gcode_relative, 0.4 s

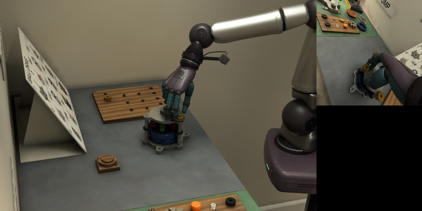R 453 136 102, 0 1 -100, 57 82 1, 36, tips 15 26 124, 26 81 126, 6 72 126, -10 40 66, -22 39 59. Base. Camera 456 1465 844, 4 -88 -48, -100 -6 3

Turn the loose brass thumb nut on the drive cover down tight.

G91 G1 X-10.7 Y48.0 Z0.3 A0.0 B0.0 C0.0 S28.0
M100 (thumb) -0.6 -1.5 -0.4
M100 (index) -0.1 -0.4 0.2
M100 (middle) 0.3 1.8 0.6
M100 (base) 0.2 -0.5 -0.2
